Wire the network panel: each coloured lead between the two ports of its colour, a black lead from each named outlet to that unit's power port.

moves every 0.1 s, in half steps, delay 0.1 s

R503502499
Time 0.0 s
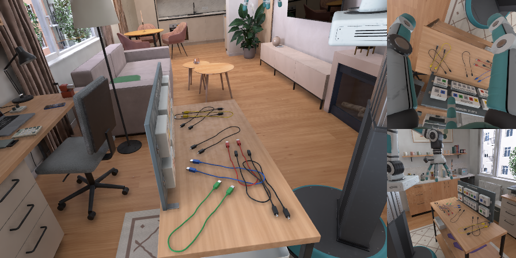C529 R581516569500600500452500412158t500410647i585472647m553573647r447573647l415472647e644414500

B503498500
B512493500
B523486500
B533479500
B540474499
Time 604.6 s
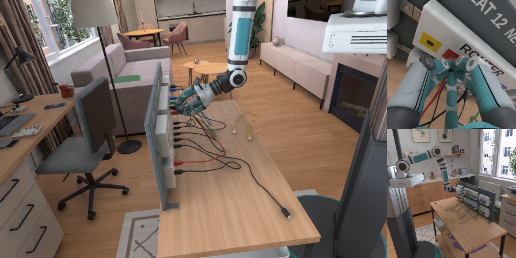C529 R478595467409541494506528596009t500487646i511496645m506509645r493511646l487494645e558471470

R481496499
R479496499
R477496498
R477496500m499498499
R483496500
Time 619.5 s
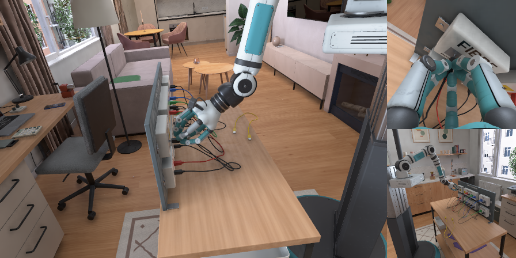C529 R481596412419558495511525596010t500488645i512496645m507510644r491513646l484495646e567466431

R498496499497500531500
R494496498499500521500l505501498
hold
R490498498499500504500
R485498499
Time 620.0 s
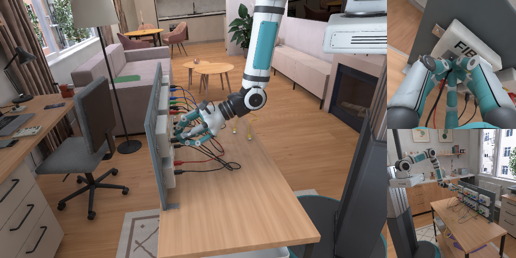C529 R481595412409542494507528596010t500488645i512496645m507510644r492512645l485495646e565472429

R483496500
R481496499
R479498499
R479496499
hold
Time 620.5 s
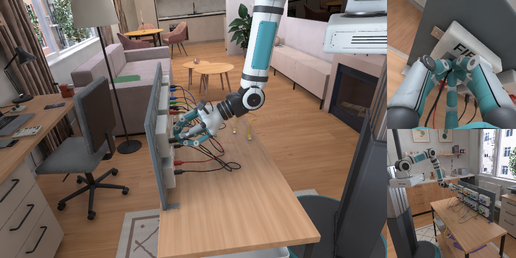C529 R480595412409542494507528596009t500488645i512496645m507510644r492512645l485494646e565473429

hold
hold
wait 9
R485496499
R491496501
R496498501
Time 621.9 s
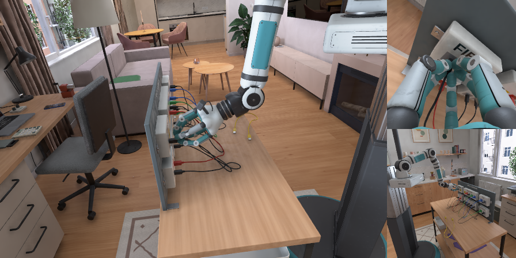C529 R480595412410542494507528596010t500488645i512496645m507510644r491512646l484495646e565473429

R500498500
R504498501
R508498501
R510498502t500498500i501500500m501501500r500500499l501501499
R510496502t500494501i504499501m503504501r497504501l496499500
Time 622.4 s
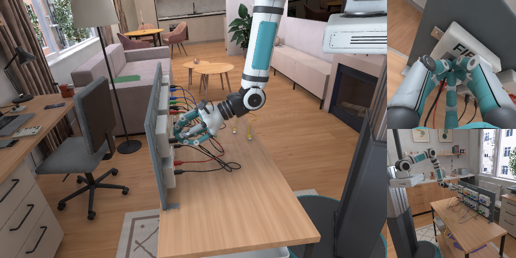C529 R481595412409541494506528596008t500488645i512496645m507510644r493510645l487495645e565472429

R508492501t500492501i507498502m504506502r495506502l494498501
R506490500t500493501m504506502r496506502l494498502
R510486502
R518480502
R530474505
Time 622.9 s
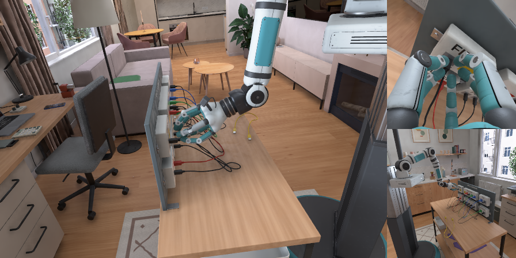C529 R483592412409541494506528596024t500480646i519494647m512516646r488516647l481494647e566470429

R541470504
R552472504
R558476504
R554482505
R543488505
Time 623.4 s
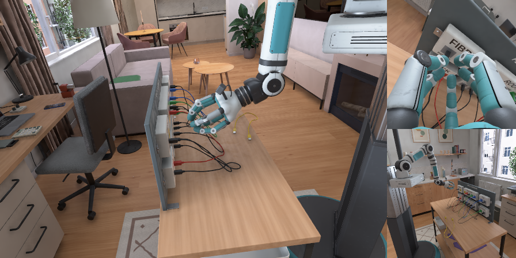C529 R495584413409541494506528596025t500479646i519494647m512517647r488517647l481494647e571461428

R526494503
hold
hold
hold
R518490515501496498500
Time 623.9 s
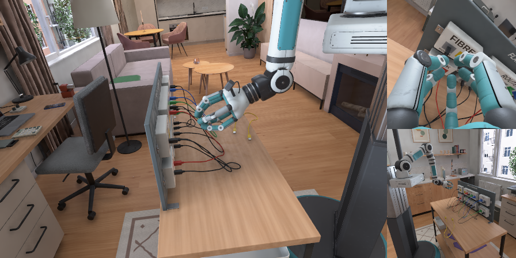C529 R499583413409541494506528596025t500479646i519494647m512517647r488517647l481494647e573458427

R535480532503488497500
R545486557506478494500
R544502578509470493500
R543516592510466491500
R541526598508466490500
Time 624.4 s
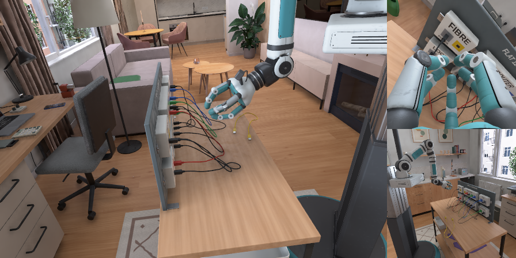C529 R509581427413546480490523597025t500479646i519494647m512517647r488517647l481494647e571452439

R538530599508466490500
R536534600508468490500
R537538598507468492500
R535540598507468492500
R533540597508470490500
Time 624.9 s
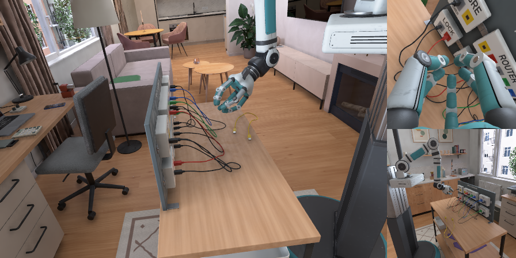C529 R519590453427555459463518591025t500479646i519494647m512517647r488517647l481494647e566454475

R531540596508470490500
R529542596509470493500
R532544594509472493500
R530546594508472490500
R528548593508470490500
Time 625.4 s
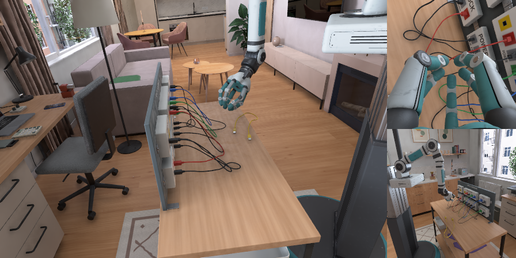C529 R528602479445564446441515579025t500479646i519494647m512517647r488517647l481494647e572461504

R528550593508470490500
R528550593510470491500
R527552591509470493500
R525556588510470491500
R524560585510470491500
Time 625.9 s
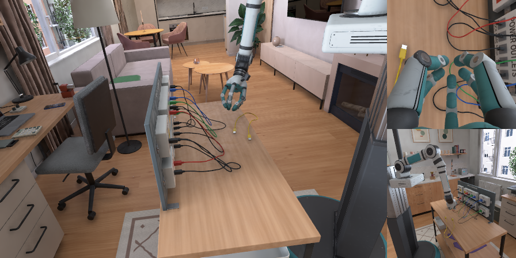C529 R535616504466572439422515561025t500479646i519494647m512517647r488517647l481494647e579473521

R524562581510468491500
R523564572510468491500
R517566559510472491500
R512560538506480494500
R508550520503490497500
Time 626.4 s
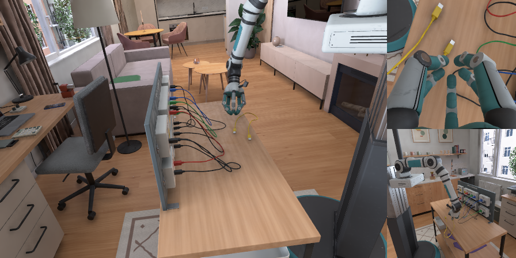C529 R541631523488578438410518540025t500479646i519494647m512517647r488517647l481494647e580493529

R505530508
hold
hold
hold
hold
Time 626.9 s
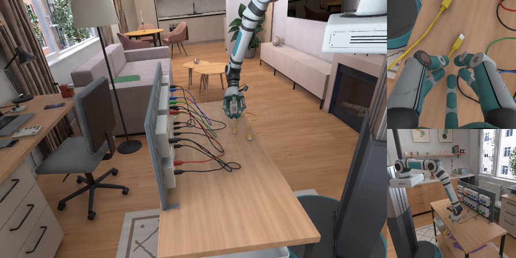C529 R542638526492579439409519537025t500479646i519494647m512517647r488517647l481494647e581500529

hold
R499502497
hold
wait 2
R502508484500502500500
R500516466500504500500
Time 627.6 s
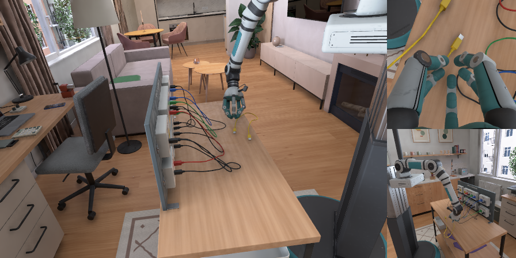C529 R542638526492579439409519537025t500479646i519494647m512517647r488517647l481494647e580500529

R499524457500506500500
R497528456500506500500
R499528461500506500500
R499528472
R500524483
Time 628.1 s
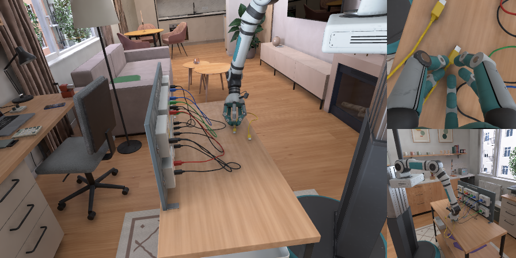C529 R541644515489579439411519541025t500479646i519494647m512517647r488517647l481494647e577502526

R500518489
R499510496
hold
R503506499500502500500l497501501
Rt500501500i498500500m499499500r499500501l499502501
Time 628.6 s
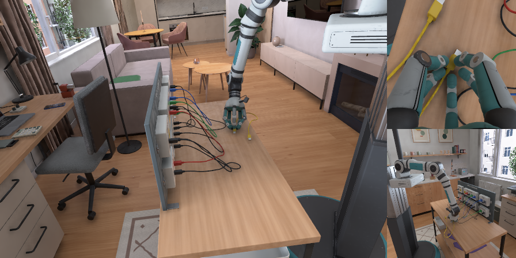C529 R540648513489579440411519542024t500479646i519494647m512517647r490515645l483493646e576505525

Rt500504500i495501500m497496500r501498501l502503501
hold
Rt500504500m497496500r501497501l502502501
Rt500501499i497501498m498497498r500498499l501501499
Rt500503498i495502497m497496497r501497498l503502498
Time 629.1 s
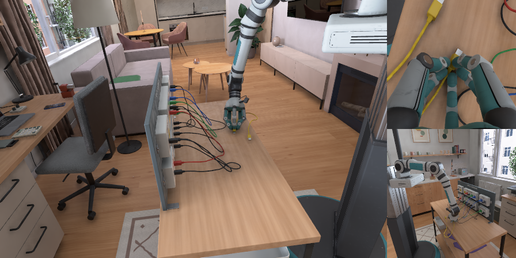C529 R540648513488579440411519542016t500483646i515495647m510513647r492513646l486495646e576505525

Rt500503499i495502498r501497498l503502498
R503500499r501497499
R502498501
R502496501
R502494501
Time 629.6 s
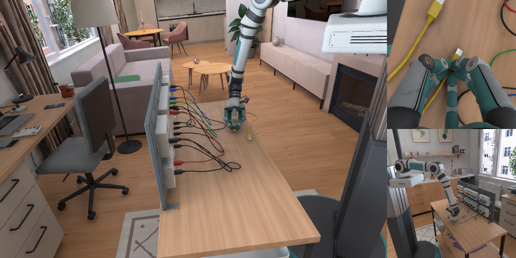C529 R540648513488579440411519542011t500486645i511496645m508511645r493512645l488495645e576505525

R500490500l503502499
R500486500m499498500
R503482499
R503478499
R502472501i498501499r501497499
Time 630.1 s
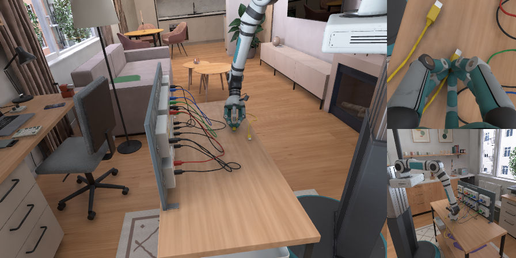C529 R540645513488579440411519542011t500486645i511496645m508511645r493512645l488495646e576502525

R502470501
R502482501m499498499
hold
hold
R500500500
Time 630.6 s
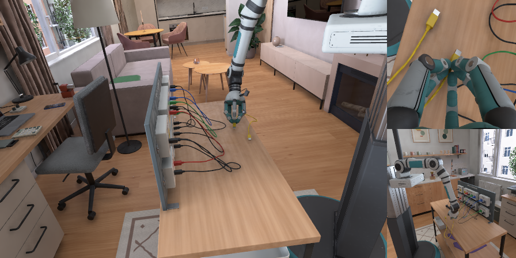C529 R540639513488579440411519542011t500486645i510496645m507510645r493512646l488495646e576496525

R501496498
R502482490
R503466480
R503452469499508502500
R501444458497516501500
